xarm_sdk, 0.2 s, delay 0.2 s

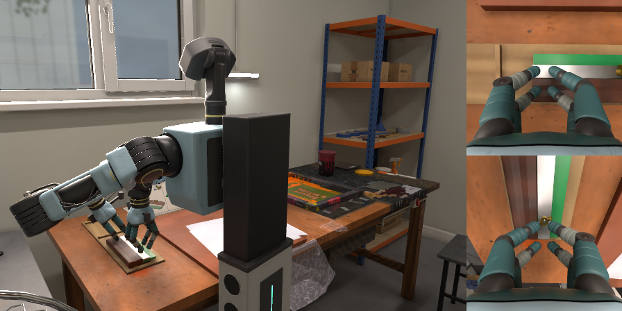R 253 141 64, 0 0 -100, -12 -99 0, 10, tips 19 -13 131, 19 13 131, -19 13 131, -19 -13 131. L 413 135 54, -7 -46 -88, -99 16 0, 11, tips 19 14 131, 19 -14 131, -19 -12 131, -19 14 131. Base. Camera -648 698 574, 66 -73 -21, -74 -67 0
right.set_servo_cartesian([252.8, 141.1, 64.2, -180.0, -0.2, -7.0])
right.set_gripper_position(77)
right.move_thumb(18.9, -13.4, 131.3)
right.move_index(18.6, 12.9, 131.3)
right.move_middle(-18.6, 12.9, 131.3)
right.move_ring(-18.6, -13.0, 131.3)
left.set_servo_cartesian([413.1, 135.4, 53.8, 180.0, -27.8, -99.2])
left.set_gripper_position(86)
left.move_thumb(18.9, 13.9, 131.2)
left.move_index(18.6, -13.6, 131.3)
left.move_middle(-18.6, -12.1, 131.0)
left.move_ring(-18.6, 13.7, 131.2)
base.move(0.0, 0.0, 0.0)

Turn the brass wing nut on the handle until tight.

right.set_servo_cartesian([261.9, 123.0, 63.8, -180.0, 0.3, 58.4])
right.set_gripper_position(81)
right.move_thumb(18.9, -13.5, 131.3)
right.move_index(18.6, 13.4, 131.6)
right.move_middle(-18.6, 12.5, 131.3)
right.move_ring(-18.6, -13.2, 131.7)
left.set_servo_cartesian([412.6, 135.2, 45.7, 180.0, -28.1, -99.2])
left.set_gripper_position(88)
left.move_thumb(18.9, 14.1, 131.2)
left.move_index(18.6, -13.7, 131.3)
left.move_middle(-18.6, -12.1, 130.1)
left.move_ring(-18.6, 17.2, 133.3)
base.move(0.2, 0.1, 0.0)
